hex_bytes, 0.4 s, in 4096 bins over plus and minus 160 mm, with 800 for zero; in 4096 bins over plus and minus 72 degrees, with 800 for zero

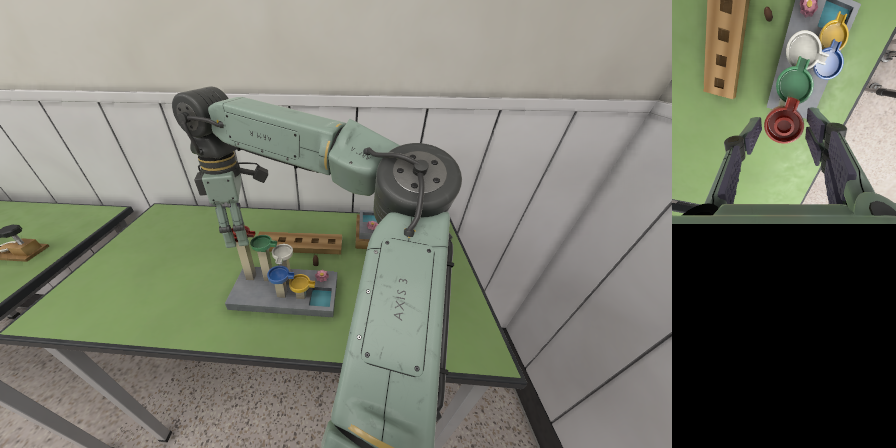R -217 355 461, 0 100 0, 21 0 -98, 57. Base. Camera 530, 0 59 81, 100 0 0

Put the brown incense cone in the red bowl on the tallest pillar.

9757BF661800800800865800800800
